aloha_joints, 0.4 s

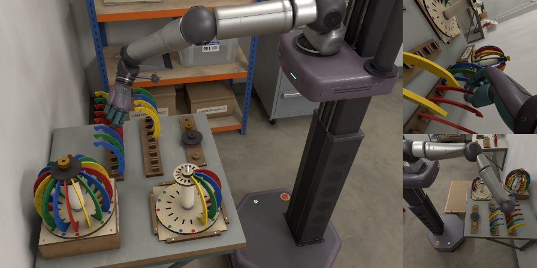R joints 0 93 -49 56 -67 -81 10, 686 -91 146, 50 7 -86, -3 100 6, 8, tips 15 35 124, 24 57 126, 6 59 126, -10 40 66, -21 39 60. Torso joints 925. Base. Camera 593 923 991, -15 -72 -67, -98 19 1
[-0.004, 1.614, -0.862, 0.981, -1.167, -1.408, 0.180, 0.09, 0.015, 0.035, 0.124, 0.024, 0.057, 0.126, 0.006, 0.059, 0.126, -0.010, 0.040, 0.066, -0.021, 0.039, 0.060, 0.925, 0.000, 0.000, 0.000]

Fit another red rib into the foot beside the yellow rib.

[0.002, 1.627, -0.859, 0.959, -1.166, -1.400, 0.187, 0.00, 0.016, 0.038, 0.124, 0.023, 0.051, 0.125, 0.006, 0.054, 0.125, -0.010, 0.040, 0.066, -0.021, 0.038, 0.059, 0.925, 0.000, 0.000, 0.000]
